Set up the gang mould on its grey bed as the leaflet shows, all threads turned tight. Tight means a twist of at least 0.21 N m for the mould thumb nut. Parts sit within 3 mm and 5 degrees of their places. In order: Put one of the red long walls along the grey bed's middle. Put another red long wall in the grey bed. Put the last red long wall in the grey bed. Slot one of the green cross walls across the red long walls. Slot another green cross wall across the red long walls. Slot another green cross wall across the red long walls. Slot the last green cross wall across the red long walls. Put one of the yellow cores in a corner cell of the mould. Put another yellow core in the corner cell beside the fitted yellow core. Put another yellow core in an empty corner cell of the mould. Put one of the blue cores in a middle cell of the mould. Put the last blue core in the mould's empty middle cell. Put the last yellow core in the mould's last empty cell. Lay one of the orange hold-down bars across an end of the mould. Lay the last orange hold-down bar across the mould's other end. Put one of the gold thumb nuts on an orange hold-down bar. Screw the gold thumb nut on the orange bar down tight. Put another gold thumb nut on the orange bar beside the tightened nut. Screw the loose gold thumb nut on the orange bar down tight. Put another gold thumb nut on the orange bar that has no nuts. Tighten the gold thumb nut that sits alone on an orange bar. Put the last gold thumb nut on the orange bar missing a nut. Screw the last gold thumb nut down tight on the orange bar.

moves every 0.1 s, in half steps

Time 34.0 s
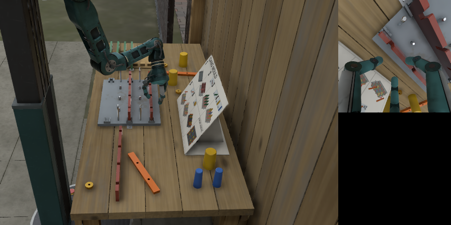C535 R496739606497600504463495593059t500461652i532519652m467519653e441679578

R508500372497532500500
R500502373497534500500
R490502374496536499500
R478502375496536499500
R467500378496536499500
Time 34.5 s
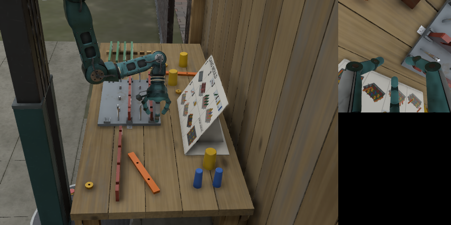C535 R495739572499600503495497600058t500463652i532519652m467519653e432682566

R456500382496536499500
R448500385496536499500
R439502388497534500500
R433502393497532500500
R424500399497528500500
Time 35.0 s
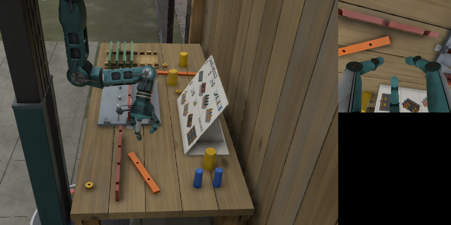C535 R480739541500600502527498596058t500463652i532519652m467519653e419683562

R419500405497526500500
R421502417497522500500
R430504431497516500500
R454514455497508500500
R476522478497504500500
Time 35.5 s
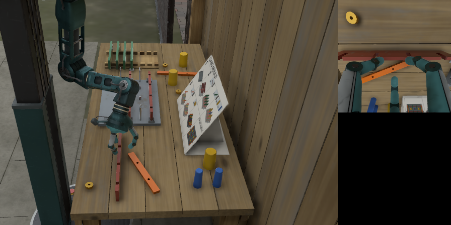C535 R461740521501600501544498590058t500463652i532519652m467519653e411682569

R491516492
R498506496
hold
hold
hold
R501504501499500501500
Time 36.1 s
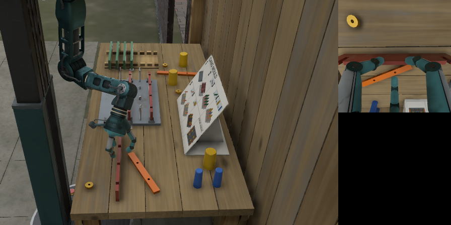C535 R460742519500600500545499590058t500463652i532519652m467519653e411682569

R504512501499498501500
R504520501
R501526501
R500530500
R500532500
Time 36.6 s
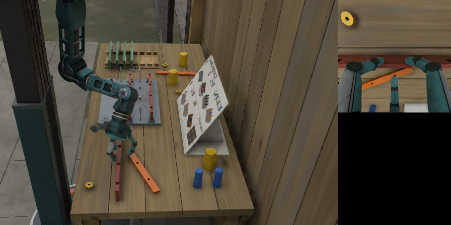C535 R460748520500600500544500590058t500463652i532519652m467519653e412682568

R500528500
R500522500
R500514500
R500508500
R500504500
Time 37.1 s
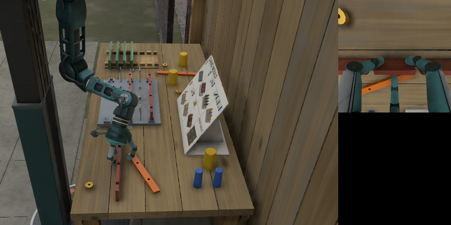C535 R460753520500600500544500590058t500463652i532519652m467519653e412682568

hold
hold
Rt500510500i491495500m509495500
Rm506496502
Rt500508500m506496502
Rm506496502
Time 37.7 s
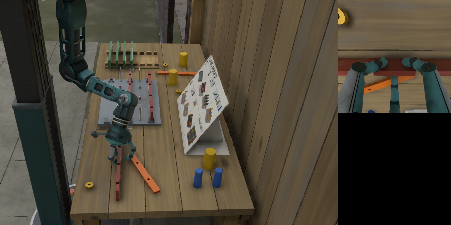C535 R460753520500600500544500590042t500472652i525514653m473516654e412682568

Rm506496501
Rm507496501
Rm508495500
Rm509495499
Rm510494497
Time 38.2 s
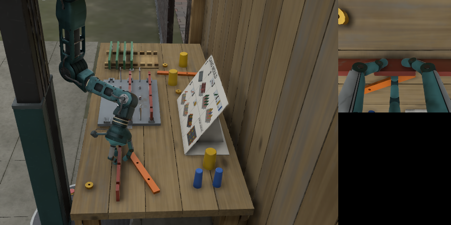C535 R460753520500600500544500590033t500472652i524514652m483510655e412682568

Rm510494497
Rm507496498
Rm506496498
R500498500m509495496
R500484500t500501500m511493494
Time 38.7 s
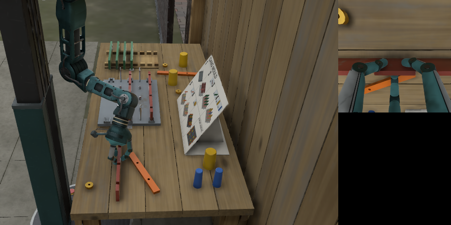C535 R460753520500600500544500590028t500472652i524514653m490506654e412682568

R500468503499498501500m513493493
R504446517499490501500t500502500m514492492
R510430536500478500500t500503499i498499499
R524426560503458500500t500504499
R538430580506440503500
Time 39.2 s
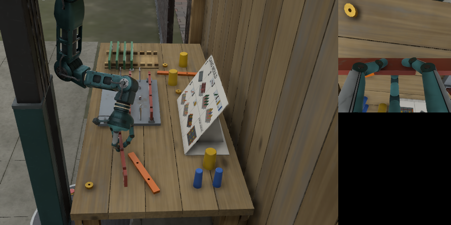C535 R463739527499600500527501596028t500472653i524514653m491505654e407681568

R541444591509430502500
R537458593509424502500
R531468593507422501500
R524474595507424501500
R516480596507424501500
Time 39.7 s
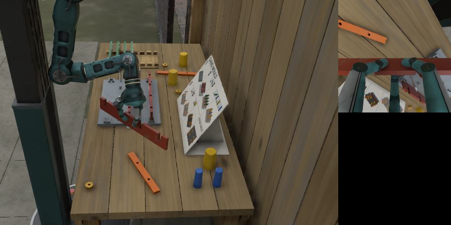C535 R472727552496600503460495591027t500473653i524514653m491505654e403680560

R509484594506424503500
R503486595504424501500
R497488595506424500500
R489490595506422500500
R480492596503422500500
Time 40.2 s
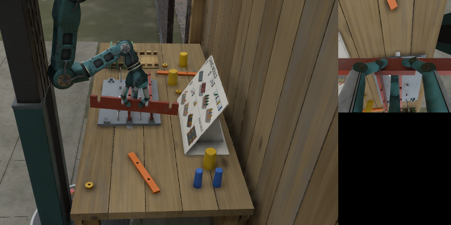C535 R472724578492600502410492542027t500473653i524514653m491505654e405680551

R472494596504424498500
R466496594504424498500
R459498593504424498500
R451498593506424497500
R441500592506424497500
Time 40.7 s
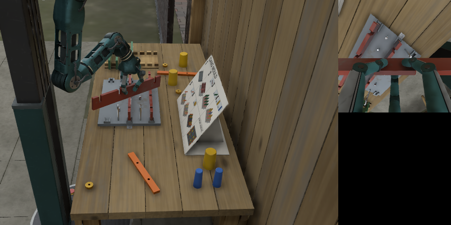C535 R461723603495600498404495473027t500473653i524514653m491505654e412681546

R434504591506424497500
R424508590507424495500
R416512589508424497500
R418522590510432498500
R428536586508444500500
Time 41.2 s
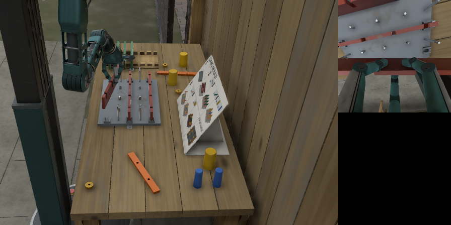C535 R441726626500600501444501417027t500473653i524514653m491505654e420682548

R455562556506466500500
R484580523
R499574504
R501552499
R501526499
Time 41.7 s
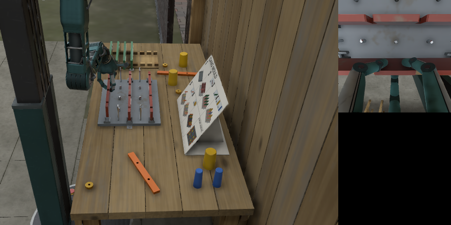C535 R435743634500600503457503410028t500473653i524514653m491505654e422682550

hold
hold
hold
hold
hold
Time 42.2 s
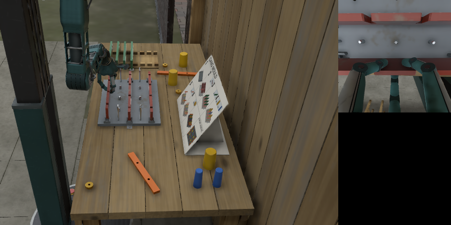C535 R435744634500600503456503410028t500473653i524514653m491505654e422682550

hold
hold
R500500500503502500500
R500506500
R499510499
R499510499
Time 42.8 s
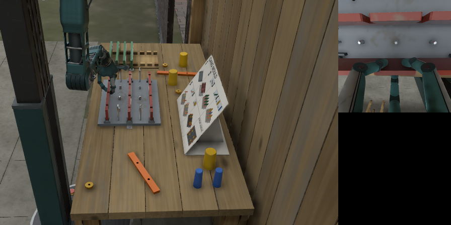C535 R435745634500600505456504410028t500473653i524514653m491505654e422682550

R500510497
R501508496
R501508493
R501506496499500499500
R501506499
